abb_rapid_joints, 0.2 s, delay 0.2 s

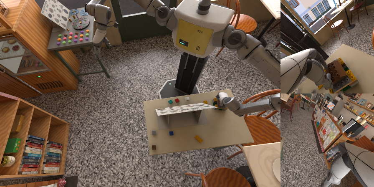R joints 56 112 -48 112 -81 56 -157, 503 -439 555, 0 0 -100, 100 0 0, 104, tips 9 -10 133, 25 112 135, 6 113 135, -11 113 131. L joints 47 79 -120 109 -73 36 44, 161 377 84, 0 0 -100, 86 51 0, 7, tips 17 -34 122, 18 -67 124, 7 -47 80, -11 -43 71. Torso joints 863. Base. Camera 886 225 1268, -32 -34 -88, -58 81 -11
T_ROB_R: MoveAbsJ [56.0,112.5,-47.8,111.8,-81.4,56.2,-156.9], vmax, fine, tool0;
T_ROB_R: g_MoveTo 103.7;
T_ROB_R: Set_thumb [8.8,-10.0,133.1];
T_ROB_R: Set_index [24.9,112.3,134.9];
T_ROB_R: Set_middle [6.5,112.7,135.3];
T_ROB_R: Set_ring [-11.4,113.1,131.3];
T_ROB_L: MoveAbsJ [47.2,79.1,-120.4,109.2,-72.6,36.4,43.7], vmax, fine, tool0;
T_ROB_L: g_MoveTo 6.9;
T_ROB_L: Set_thumb [17.0,-34.1,122.0];
T_ROB_L: Set_index [18.2,-67.4,123.6];
T_ROB_L: Set_middle [6.8,-47.0,80.3];
T_ROB_L: Set_ring [-10.7,-43.4,71.0];
Set_torso [862.6];
Set_base [0.0,0.0,0.0];

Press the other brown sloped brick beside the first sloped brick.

T_ROB_R: MoveAbsJ [56.2,112.1,-47.6,111.7,-81.6,56.6,-156.7], vmax, fine, tool0;
T_ROB_R: Set_middle [6.5,112.7,135.4];
T_ROB_L: MoveAbsJ [45.7,77.4,-119.9,106.9,-71.7,35.7,42.5], vmax, fine, tool0;
T_ROB_L: g_MoveTo 7.1;
T_ROB_L: Set_thumb [17.2,-33.8,122.1];
T_ROB_L: Set_index [18.0,-67.8,124.0];
T_ROB_L: Set_middle [6.7,-46.7,80.0];
T_ROB_L: Set_ring [-10.7,-43.4,71.1];
Set_base [0.0,0.1,0.0];
